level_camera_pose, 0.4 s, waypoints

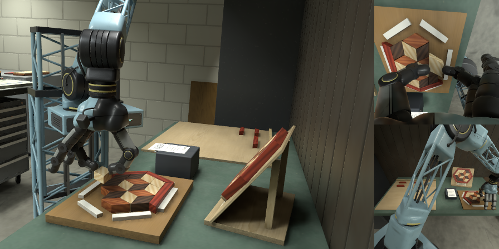R -181 276 711, 0 100 2, -97 -1 23, 26, tips 0 -27 158, 30 108 169, 0 22 160, -30 108 169. Base. Camera 361, 1 21 98, 100 -6 0
R455569428500600502403499523026t500500500i500500500m500500500r500500500 B500500500

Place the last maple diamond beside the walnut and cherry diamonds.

R453574423500600501403500523011t500503499m500497499
